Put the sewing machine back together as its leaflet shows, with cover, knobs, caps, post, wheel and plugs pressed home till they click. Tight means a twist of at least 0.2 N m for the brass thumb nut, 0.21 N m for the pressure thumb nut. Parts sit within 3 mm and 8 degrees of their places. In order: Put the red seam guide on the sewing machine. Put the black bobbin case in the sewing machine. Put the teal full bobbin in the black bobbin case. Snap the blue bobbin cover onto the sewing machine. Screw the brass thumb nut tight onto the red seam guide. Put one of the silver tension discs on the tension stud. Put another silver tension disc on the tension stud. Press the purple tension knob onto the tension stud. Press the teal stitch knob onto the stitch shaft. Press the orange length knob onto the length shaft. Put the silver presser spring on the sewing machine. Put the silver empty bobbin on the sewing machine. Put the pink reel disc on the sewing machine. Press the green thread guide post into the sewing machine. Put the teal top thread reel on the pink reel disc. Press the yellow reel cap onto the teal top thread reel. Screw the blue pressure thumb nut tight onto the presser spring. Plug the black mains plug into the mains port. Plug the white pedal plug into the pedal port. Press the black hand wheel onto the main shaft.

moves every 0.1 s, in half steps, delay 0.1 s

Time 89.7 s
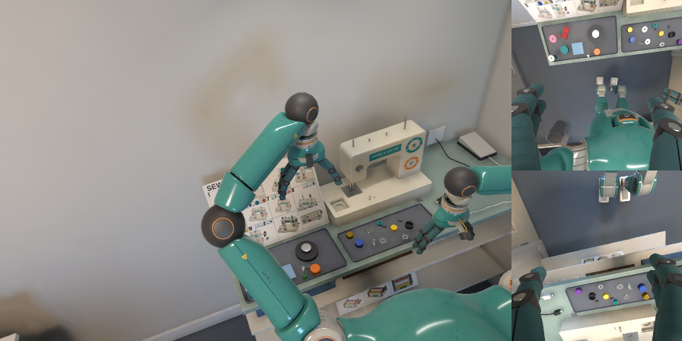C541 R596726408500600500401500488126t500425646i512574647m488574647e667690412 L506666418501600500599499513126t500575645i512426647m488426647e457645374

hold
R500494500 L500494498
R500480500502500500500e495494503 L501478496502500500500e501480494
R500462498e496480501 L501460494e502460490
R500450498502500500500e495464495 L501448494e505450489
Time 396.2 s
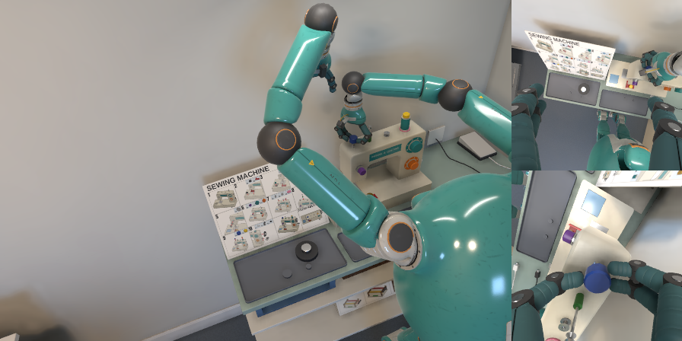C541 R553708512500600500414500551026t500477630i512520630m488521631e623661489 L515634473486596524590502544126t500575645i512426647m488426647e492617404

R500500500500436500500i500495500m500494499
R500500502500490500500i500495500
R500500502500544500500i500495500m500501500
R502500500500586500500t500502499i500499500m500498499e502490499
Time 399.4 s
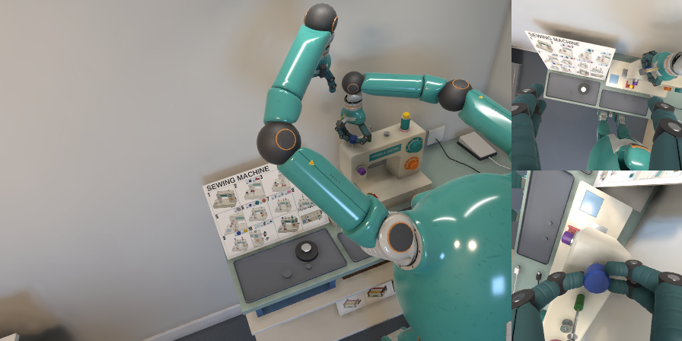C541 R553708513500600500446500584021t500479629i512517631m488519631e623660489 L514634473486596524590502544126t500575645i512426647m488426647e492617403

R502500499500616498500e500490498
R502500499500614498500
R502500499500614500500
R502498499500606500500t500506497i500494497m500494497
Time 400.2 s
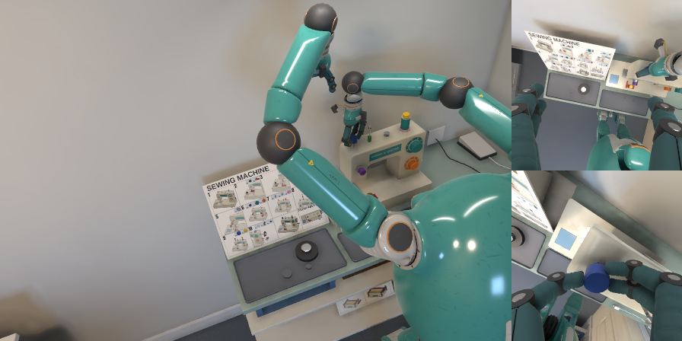C541 R553709513500600500561500580023t500478629i512517631m488519631e623659489 L514634473486596524590502544126t500575645i512426647m488426647e492617404

R500498498498394500500
R500502500498388500500
R498500500500386500500t500501500
R500500500500386500500e500500500
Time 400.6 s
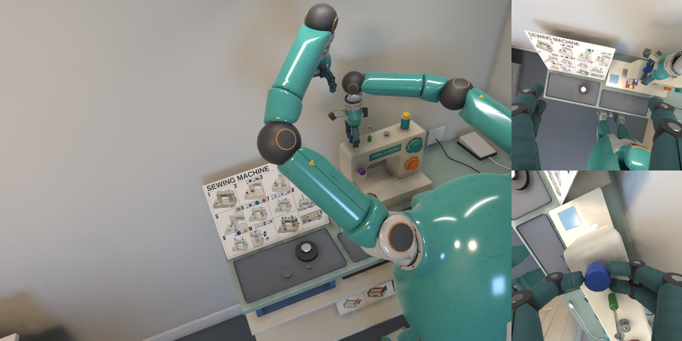C541 R553708513500600500482500598026t500477629i512520631m488521631e623660489 L514634473486596524590502544126t500575645i512426647m488426647e492617403

R500500500498386500500
R500498500498386500500i500501500
R500502500500384500500
R500500502500392500500
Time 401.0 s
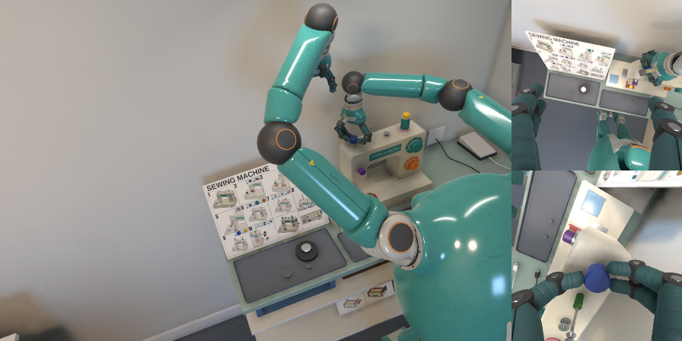C541 R553708512500600500420500560026t500477630i512520631m488521631e623661489 L515634472486596524590502544126t500575645i512426647m488426647e492617403

R501500502500432500500e502498500
R500500500
hold
hold
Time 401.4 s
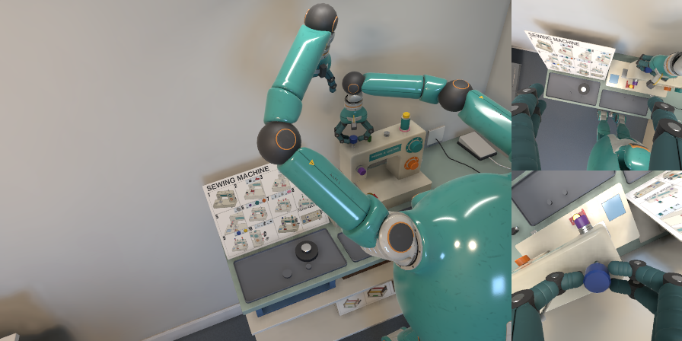C541 R553708513500600500401500513026t500477630i512520631m488521631e623661489 L515634473486596524590502544126t500575645i512426647m488426647e492617403

R500500500500504500500i500495500m500495500
R500500500500514500500
R500500500500548500500i500495500m500495500
R500500500500586500500t500502499i500499499m500499499
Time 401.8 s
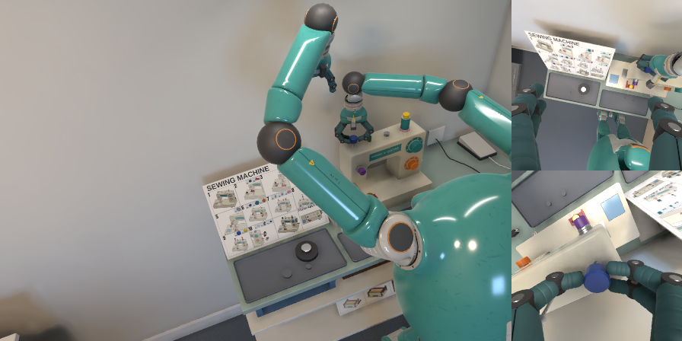C541 R553708513500600500402500517024t500477630i512518631m488519631e623661489 L515634473486596524590502544126t500575645i512426647m488426647e492617403

R500500500500606500500t500506498i500498498m500496498e500492500
R502500500500612500500t500509496i500495497m500493496
R502498500500614500500t500509496i500494497
R502498500500614500500i500493497m500491496
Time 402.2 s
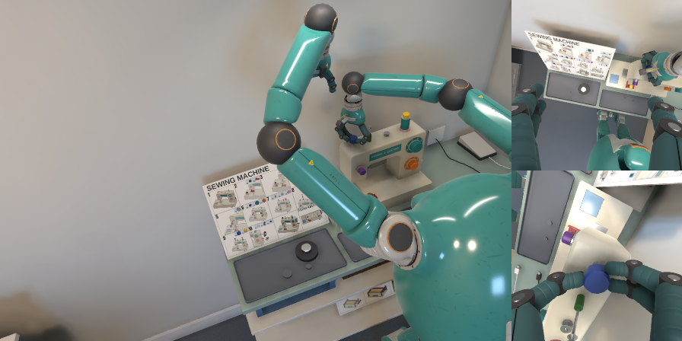C541 R553709513500600500438500578022t500479629i512517631m488519631e623660489 L514634473486596524590502544126t500575645i512426647m488426647e492617404

R502498500502616500500t500508496e500490498
R502498499502616500500
R502498499500614500500
R502498499500606500500t500506497i500494497m500493497e499492498
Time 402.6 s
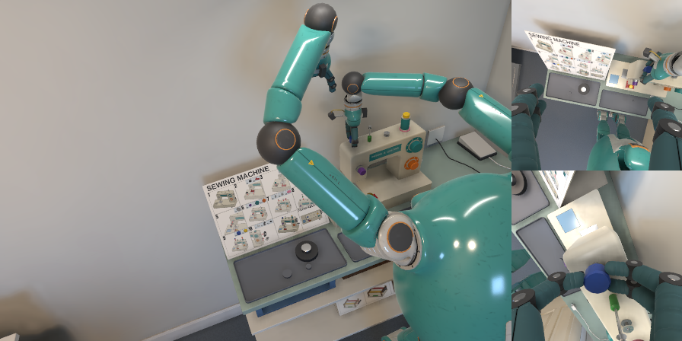C541 R553709513500600501518499598021t500479629i512517631m488519631e623659489 L514634473486596524590502544126t500575645i512426647m488426647e492617403

R503498497500562500500t500502499i500498499m500498499
R503498497500508500500t500499500i500501500m500501500
R501498496498454500500t500498500i500502500m500502500
R500500498498416500500t500498500i500502500m500502500
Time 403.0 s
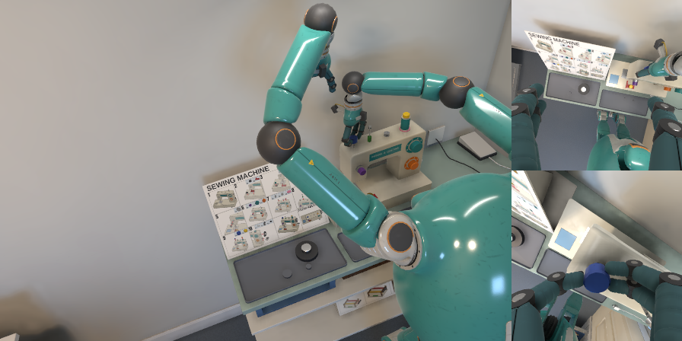C541 R553708513500600500560500580023t500478630i512518631m488519631e623658488 L514634473486596524590502544126t500575645i512426647m488426647e492617403

R500500498500394500500
R500500500500388500500e501502502
R500500500498386500500t500501500
R500500500498386500500
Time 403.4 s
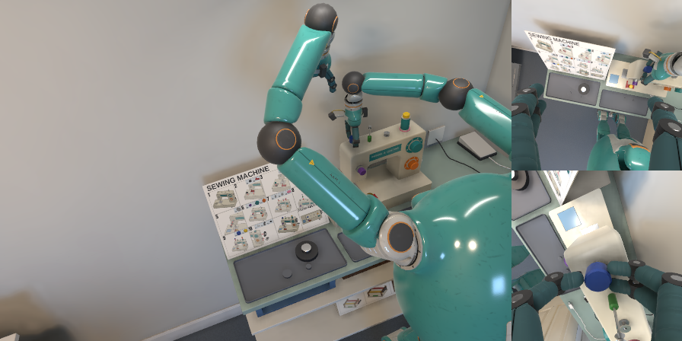C541 R553708513500600500483500598027t500477630i512520631m488521631e623660489 L515634473486596524590502544126t500575645i512426647m488426647e492617404

R498498500500384500500
R500500500500384500500e500502500
R500502500498386500500
R500500500498394500500i500495500m500495500
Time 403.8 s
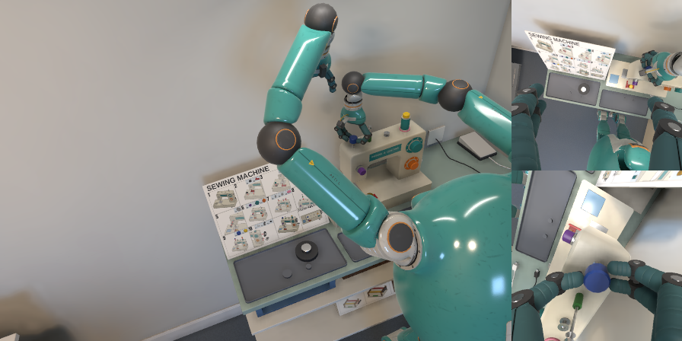C541 R553708512500600500420500560026t500477630i512520631m488521631e623661489 L515634473486596524590502544126t500575645i512426647m488426647e492617403

R500500500500436500500m500494500
R500500502500490500500i500494500m500494500
R500500502500546500500t500502499i500499499m500499499e500492498
R502500500500586500500t500505498i500497498m500497498
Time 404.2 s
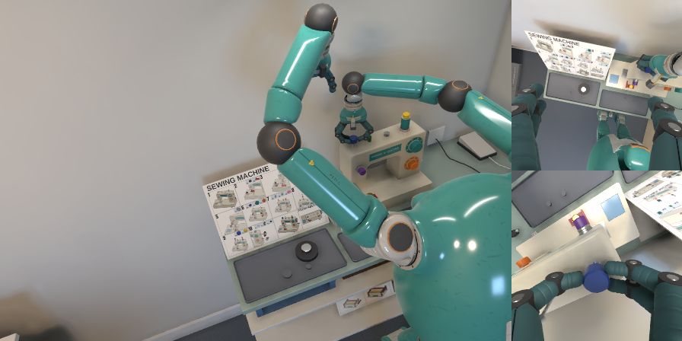C541 R553708512500600500401500517023t500477630i512516632m488518632e623662489 L514634473486596524590502544126t500575645i512426647m488426647e492617403

R502500500500606500500t500508497i500496497m500495497
R502500500500612500500i500495497
R502500500502614500500t500507497i500494497m500493497e502490499
R502500500502614500500t500507496i500493496m500493496
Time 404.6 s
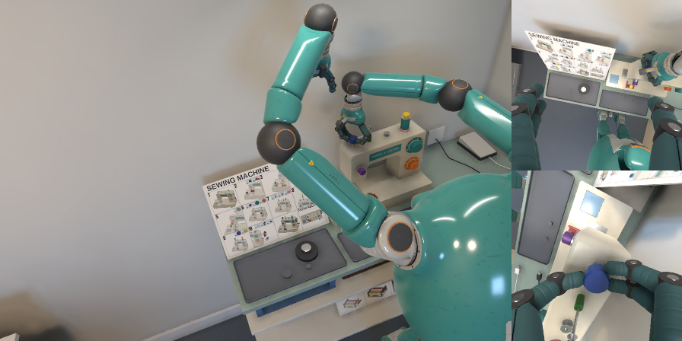C541 R553708513500600500438500578022t500478630i512517631m488518632e623661489 L514634473486596524590502544126t500575645i512426647m488426647e492617403

R502498500500616500500t500508496i500492496m500492496
R502498499500616500500
R502498499500614500500e500490498
R503498497500606500500t500506497i500494497m500494497
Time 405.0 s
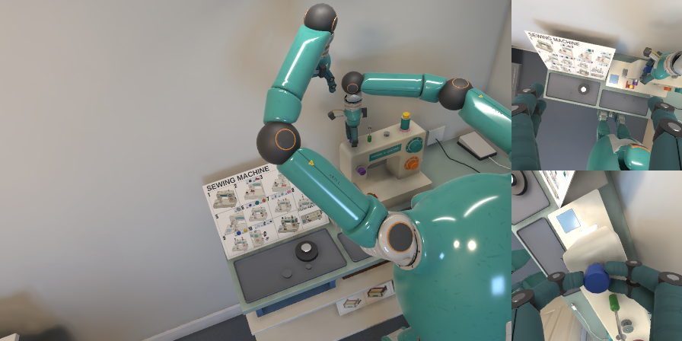C541 R553709513500600500518500598021t500479629i512517631m488518631e623660489 L514634473486596524590502544126t500575645i512426647m488426647e492617403

R503498497500562500500t500502499i500498499m500498499
R503498497500508500500t500499500i500501500m500501500
R501498496500456500500t500498500i500502500m500502500
R501500496498416500500t500498500i500502500m500502500
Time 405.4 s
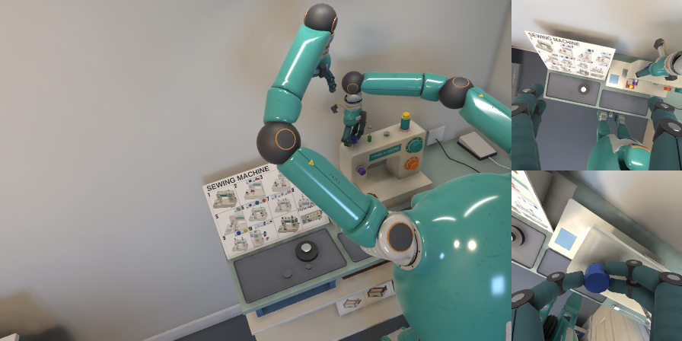C541 R553708513500600500557500582024t500477629i512518631m488519632e623659489 L514634473486596524590502544126t500575645i512426647m488426647e492617403

R500500498498394500500m500502500e500502502
R500500500500388500500t500501500
R500500500500386500500t500501500
R498498500500384500500i500500499
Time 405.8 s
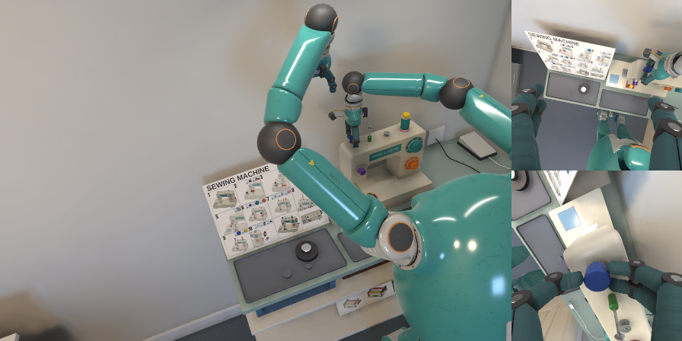C541 R553709513500600500482500598026t500477629i512520632m488521632e623660489 L514634473486596524590502544126t500575645i512426647m488426647e492617404

R500500500498384500500i500501500m500501500e499504498
R500502500498386500500i500501500
R500500500498386500500
R500502500498394500500t500501500i500495499m500494499
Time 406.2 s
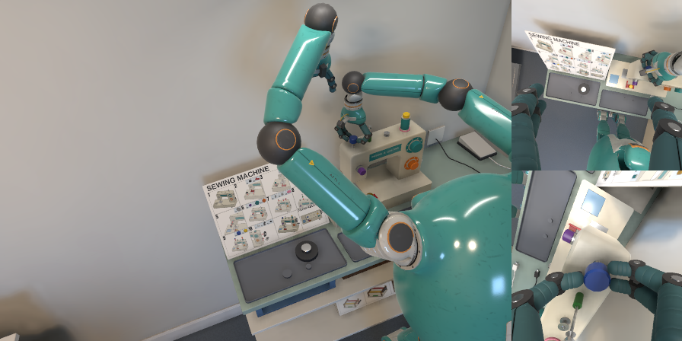C541 R553708512500600500414500551027t500477629i512520631m488522632e623662489 L515634472486596524590502544126t500575645i512426647m488426647e492617403

R500500502500436500500i500494499
R500500500500490500500m500494499
R500500500500544500500i500499500m500499499e502490499
R500500500500584500500t500504498i500498499m500497498
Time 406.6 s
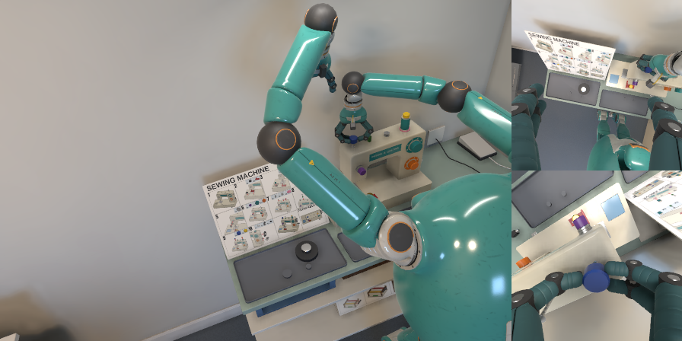C541 R553709513500600500402500517023t500477630i512516631m488518631e623662489 L515634473486596524590502544126t500575645i512426647m488426647e492617403

R502498500502606500500t500507497i500496498m500495497
R502498500502614500500t500509496i500494497m500492497
R502498500500616500500i500493496m500492496e500492498
R502498500500614500500t500509496i500492496m500491496
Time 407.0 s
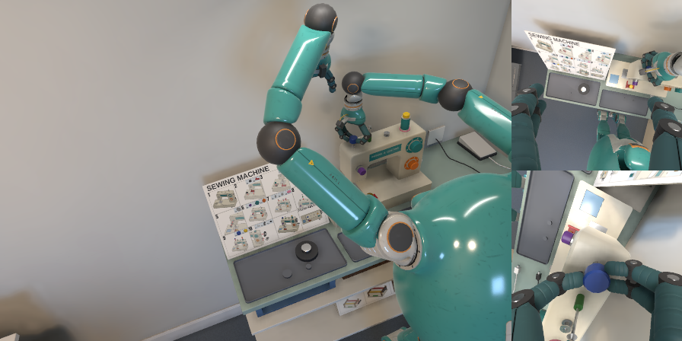C541 R553709513500600500437500578022t500478629i512517631m488518631e623661489 L514634473486596524590502544126t500575645i512426647m488426647e492617403

R502498499500614500500
R502498499500616500500
R500498498500616498500e499488496
R500498498500606498500t500506497i500494497m500493497
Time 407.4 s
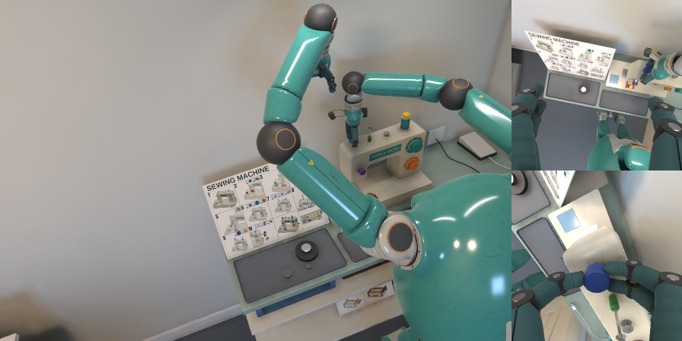C541 R553709513500600500529500596021t500479629i512517631m488518631e623659488 L514634473486596524590502544126t500575645i512426647m488426647e492617403

R501498496500562500500t500502499i500498499m500498499
R501498496500510502500t500499500i500501500m500501500
R501498496500454500500t500498500i500502500m500502500
R500498498500414500500t500498500i500502500m500502500
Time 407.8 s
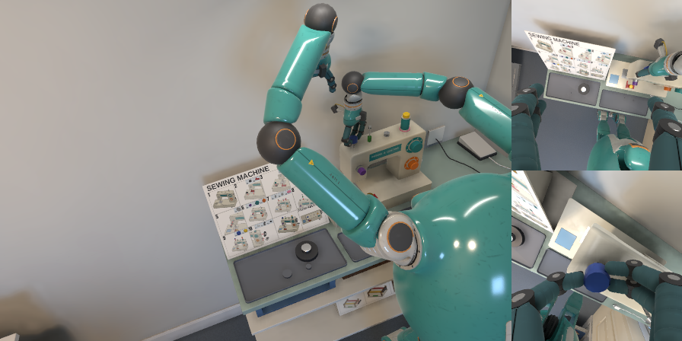C541 R553708513500600500557500582023t500478630i512518631m488519632e623659489 L514634473486596524590502544126t500575645i512426647m488426647e492617403

R500500498498394500500
R500502500498388500500e500502500
R498500500500386500500t500501500
R500498500500386502500i500501500m500501500
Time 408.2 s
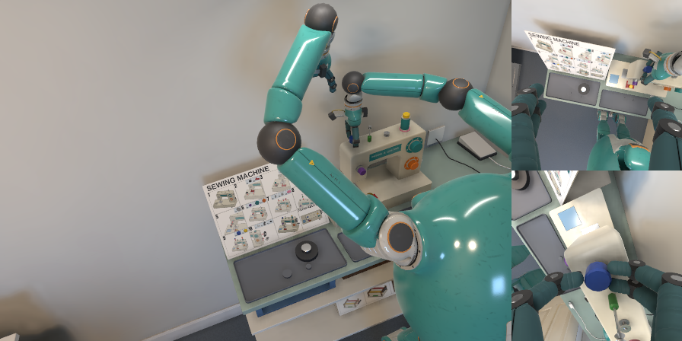C541 R553709513500600500482500598026t500476630i512520631m488520632e623660489 L514634473486596524590502544126t500575645i512426647m488426647e492617403

R500500500498386500500i500502499m500501499
R502502500500386500500e500504502
R500500500500384500500i500501500
R500498502500392500500
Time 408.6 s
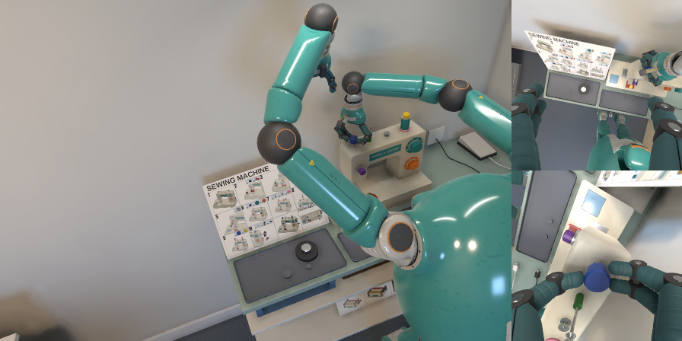C541 R553709512500600500420500560027t500477630i512521631m488521631e623661489 L515634473486596524590502544126t500575645i512426647m488426647e492617403

R500500500498434500500
R500500500500476500500
R500500500500496500500
hold
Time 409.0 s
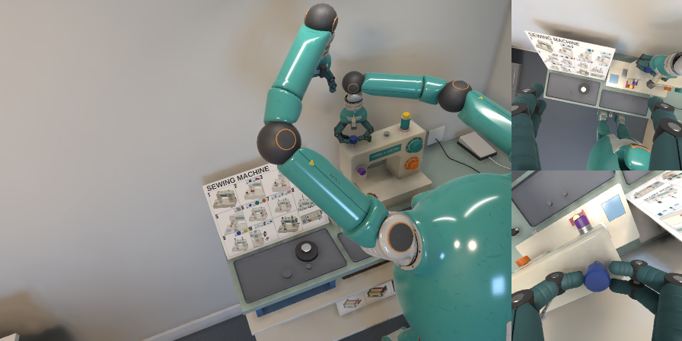C541 R553708513500600500401500513027t500477630i512522631m488521631e623662489 L515634473486596524590502544126t500575645i512426647m488426647e492617403

Ri500495500m500496500
R498500500500504500500m500495500
R500500500500514500500i500494500m500495500
R500500500500550500500i500494500m500501500e500492498
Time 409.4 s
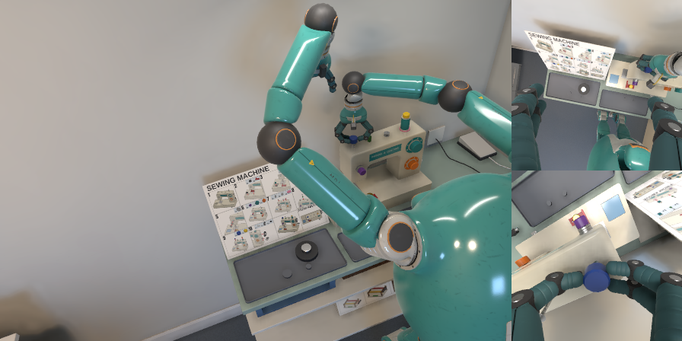C541 R553708513500600500401500515024t500477630i512518631m488519631e623662489 L515634473486596524590502544126t500575645i512426647m488426647e492617403

R500500500500586500500i500499499m500499499
R501500502502606500500t500504498i500498498m500496498
R501500502500612500500t500507497i500496497m500493497
R502500500500614500500t500508497i500494497m500492497e500490498
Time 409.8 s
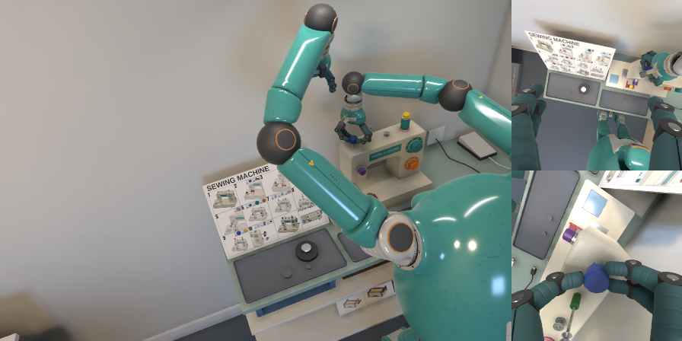C541 R553709512500600500430500571022t500478629i512516631m488519631e623661489 L514634473486596524590502544126t500575645i512426647m488426647e492617403

R502500500500614498500t500508496
R502498500500616498500i500493497
R502498499500616500500m500491496
R502498499502614500500e506490501
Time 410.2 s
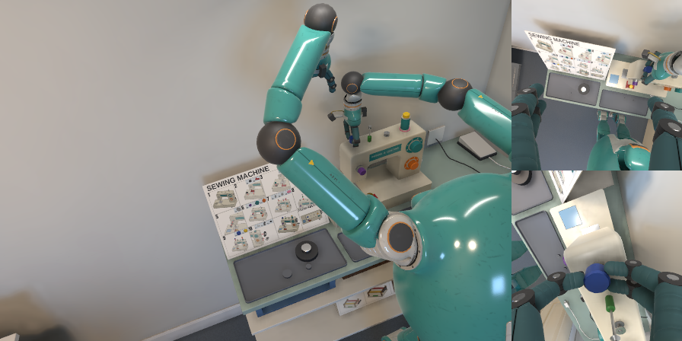C541 R553709513500600500508500600021t500479629i512516631m488519631e622660488 L514634473486596524590502544126t500575645i512426647m488426647e492617403

R502498499500606500500t500505497i500495497m500493497
R503498497500562500500t500502499i500498499m500498499
R503498497500510500500t500499500i500501500m500501500
R503498497500454500500t500498500i500502500m500503500
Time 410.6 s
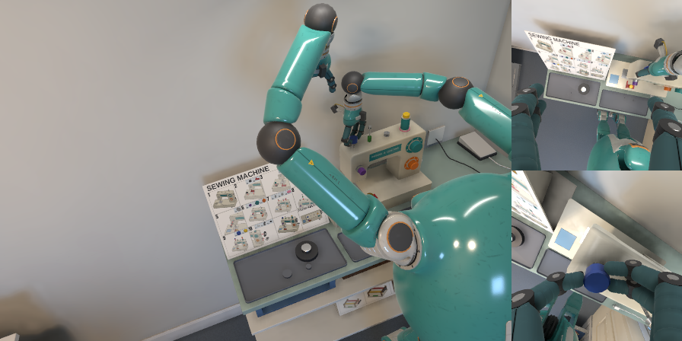C541 R553709513500600500562500579022t500478629i512516631m488519631e623659488 L514634473486596524590502544126t500575645i512426647m488426647e492617403

R503500497498414500500t500498500i500502500
R500500498498394500500e500502500
R498500500498388501500
R498498500500386502500
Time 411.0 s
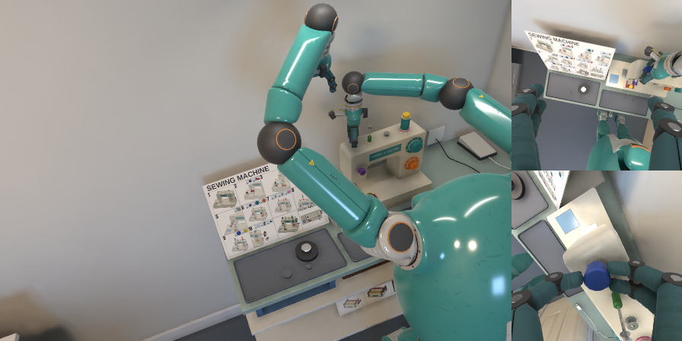C541 R553708513500600500504500600027t500476629i512519631m488521631e623660489 L515634473486596524590502544126t500575645i512426647m488426647e492617403

R500500500500386500500t500501500
R500500500500384500500i500501500e498502500
R500502498498384500500
R500500500500386500500
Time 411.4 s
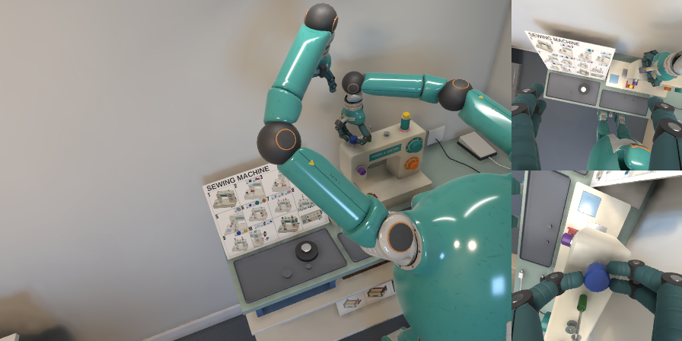C541 R553708513500600500420500560026t500477629i512520631m488521631e623661489 L515634473486596524590502544126t500575645i512426647m488426647e492617403

R500502500500394500500i500495499m500495499
R500500500500436500500i500494499
R500498500500490500500i500494499m500495499
R500500500500546500500t500502500i500499500m500499500e499492498
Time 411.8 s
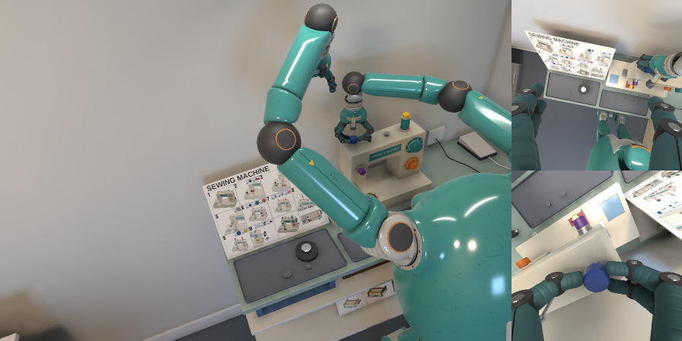C541 R553708513500600500402500517023t500477629i512516631m488518631e623662489 L514634473486596524590502544126t500575645i512426647m488426647e492617403

R502500500500586500500t500506498i500498498m500497498
R501498502500606500500t500509496i500496497m500495497
R501500502500612500500t500506497
R502498500500614500500t500506497e502490500
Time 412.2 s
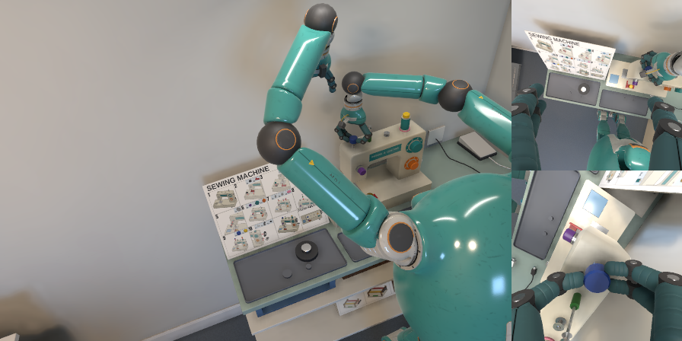C541 R553709513500600500438500578022t500479629i512516631m488519630e623661489 L514634473486596524590502544126t500575645i512426647m488426647e492617403

R502498500500614500500t500507497i500494497m500493497
R502498500500614498500
R502498499500616498500t500507496i500493497e500490498
R502498499502616500500
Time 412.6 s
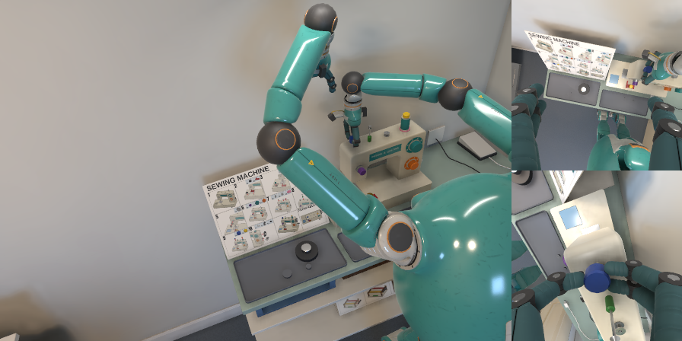C541 R553709513500600500518500598021t500479629i512517631m488519631e623659489 L514634473486596524590502544126t500575645i512426647m488426647e492617403

R502498499502606500500t500505498i500495498m500494498
R503498497500562500500t500502499i500498499m500498499
R503498497498510500500t500499500i500501500m500501500
R503498497498454500500t500498500i500502500m500502500
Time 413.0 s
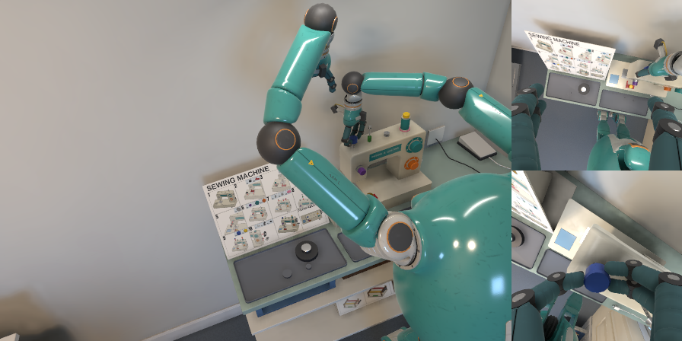C541 R553709513500600500562500579022t500479629i512517631m488519631e623659489 L514634473486596524590502544126t500575645i512426647m488426647e492617404

R503498497500414500500m500502500e502500500
R500500498500394500500
R498500500498388500500
R498502500498386500500i500499499
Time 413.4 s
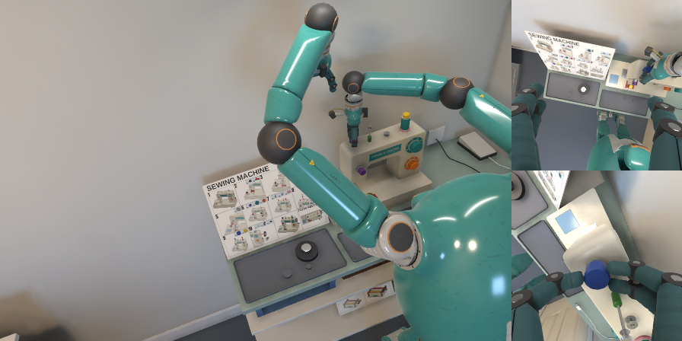C541 R553708513500600500493500600026t500477629i512519631m488521631e623660489 L515634473486596524590502544126t500575645i512426647m488426647e492617403

R500500500498386501500e502502500
R502500500500386502500
R500498500500384500500
R500502500500384500500t500501500
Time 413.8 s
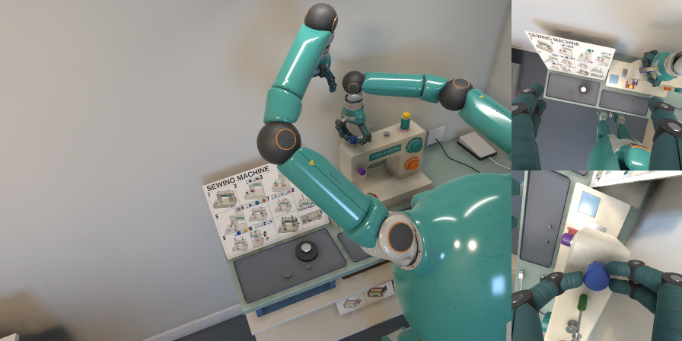C541 R553708513500600500427500568026t500477629i512519631m488521631e623660489 L515634473486596524590502544126t500575645i512426647m488426647e492617403

R498500500498394500500t500505500m500495500
R500500500500438500500t500501500
R500500500500490500500m500495500e502494500
R500500502500544500500t500503499i500498500m500499499e500490500
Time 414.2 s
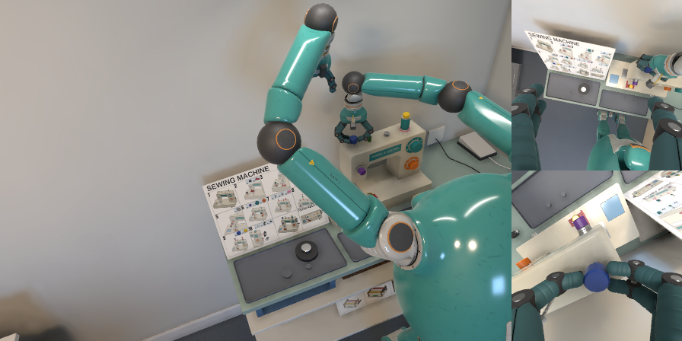C541 R553708512500600500401500516024t500477630i512519631m488519631e623662489 L515634473486596524590502544126t500575645i512426647m488426647e492617403

R500500500500586500500t500506497i500496498m500497497
R500498500502606500500
R500498500500612500500t500504498i500498499m500497498
R500498500500614500500t500505498i500497498e499490496
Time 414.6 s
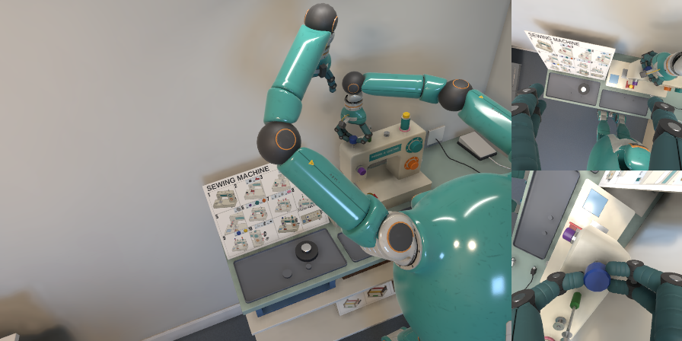C541 R553709513500600500430500571022t500479629i512518630m488518630e623661489 L515634473486596524590502544126t500575645i512426647m488426647e492617404

R500498500500614498500i500496498m500496498
R500498500502614499500t500506498m500495498
R500500500502616500500t500507497i500494498m500494498
R500498500502616500500e502490500
